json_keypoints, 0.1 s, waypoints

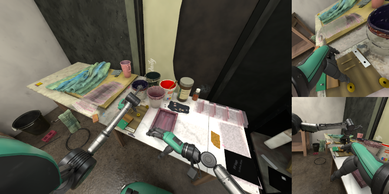R 329 61 93, -13 70 -70, 61 61 50, 96, tips 15 -12 123, 21 106 124, 4 106 125, -13 107 122, -28 104 102. L 541 294 51, 23 -5 -97, -20 -98 1, 67, tips 16 10 124, 15 -101 125, 6 -43 73, -10 -41 63, -22 -40 57. Base. Camera 140 25 595, 69 23 -69, 29 -96 -4
{"right": {"points": [344.8, -23.6, 176.8, 293.9, 25.1, 63.6, 364.4, 96.3, 122.0], "thumb": [15.0, -12.1, 123.1], "index": [21.1, 105.7, 124.2], "middle": [4.0, 106.3, 125.3], "ring": [-12.5, 106.7, 121.6], "little": [-28.1, 104.4, 102.2]}, "left": {"points": [513.8, 300.9, 167.9, 532.9, 251.5, 51.7, 550.0, 337.1, 50.9], "thumb": [15.5, 10.2, 123.5], "index": [15.2, -101.3, 125.2], "middle": [6.3, -43.2, 72.9], "ring": [-10.3, -41.3, 63.0], "little": [-22.0, -40.1, 56.7]}, "base": [0.0, 0.0, 0.000]}

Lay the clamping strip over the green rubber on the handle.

{"right": {"points": [345.1, -22.9, 177.9, 293.4, 24.9, 64.7, 364.3, 96.6, 122.0], "thumb": [14.9, -12.0, 123.1], "ring": [-12.6, 106.7, 121.6]}, "left": {"points": [563.1, 292.2, 168.5, 588.2, 243.3, 53.0, 599.8, 331.2, 52.3], "thumb": [15.6, 10.4, 123.4], "index": [15.2, -103.7, 124.1], "middle": [6.3, -43.2, 73.2], "ring": [-10.3, -41.3, 64.9], "little": [-21.9, -40.1, 57.7]}, "base": [-0.4, 0.5, 0.000]}
